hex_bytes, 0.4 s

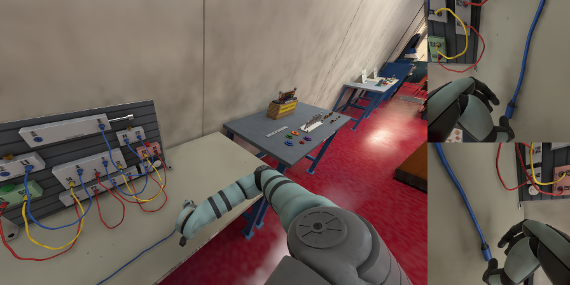R -50 618 360, 43 82 38, -67 0 75, 13, tips 14 21 91, 14 57 92, 5 36 62. L -413 619 29, -43 82 -39, 67 0 -74, 13, tips 14 -22 90, 14 -57 91, 5 -37 62. Base. Head -38 31. Camera 638, 3 57 82, 100 -5 0

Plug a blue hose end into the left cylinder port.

8807FE8B6800800800D7F8008008008008008008008008008828068B1800800800D7E800800800800800800800800800800800800800800
